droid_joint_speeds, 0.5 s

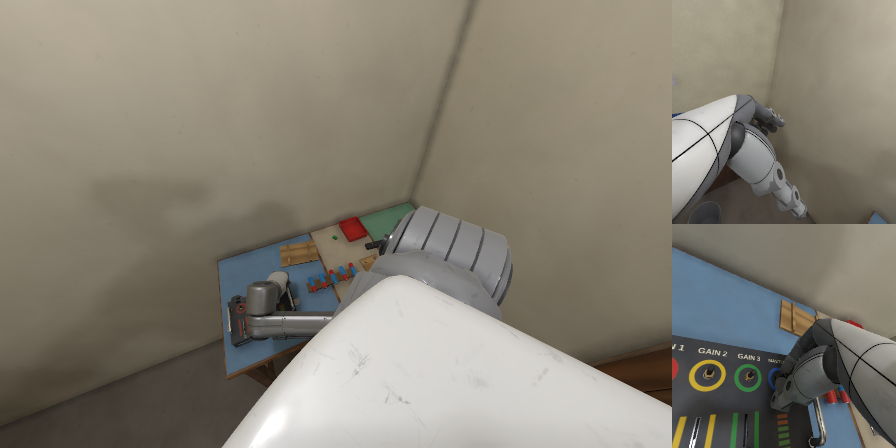R joints -1 13 -32 99 -25 -93 93, 465 -263 48, 0 2 -100, 47 -88 -1, 0, tips 18 39 122, 19 62 124, 7 47 80, -11 44 71. L joints -21 79 95 122 -75 98 -105, 279 420 756, 50 -55 -67, -80 -60 -11, 104, tips 9 10 133, 25 -112 135, 7 -113 135, -11 -113 131. Torso joints 907. Base. Head -58 47. Camera 92 -63 823, 36 -57 -74, -84 -54 0

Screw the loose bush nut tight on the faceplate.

[0.05, -0.05, 0.03, 0.01, -0.01, -0.19, 0.13, 1.00, 0.001, -0.001, 0.002, 0.000, 0.000, 0.000, 0.000, 0.000, 0.000, 0.000, 0.000, 0.000, 0.00, -0.01, 0.01, 0.00, 0.00, 0.01, -0.01, 0.00, 0.000, 0.000, 0.000, 0.000, 0.000, 0.000, 0.000, 0.000, 0.000, 0.000, 0.000, 0.000, 0.000, 0.000, 0.000, 0.000, 0.00, 0.00]
